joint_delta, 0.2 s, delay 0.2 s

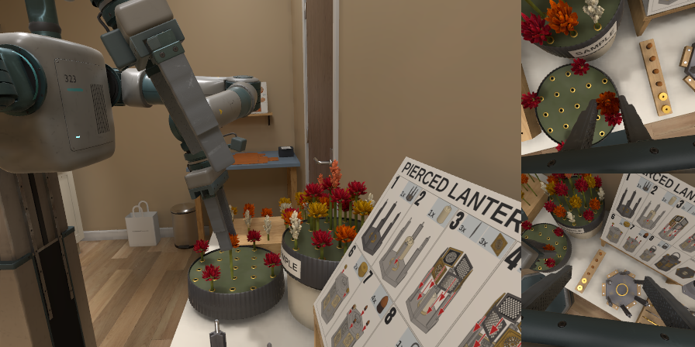R joints 103 78 -83 125 -85 84 -158, 515 -390 417, 34 16 -93, 43 -90 0, 128. L joints 85 -4 -100 102 71 -85 105, 485 -157 186, 21 -1 -98, -5 -100 0, 38. Torso joints 842. Base. Camera 613 -780 475, -8 97 -23, 100 7 -5

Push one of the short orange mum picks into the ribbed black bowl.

L484499487495482509502494 B500500500
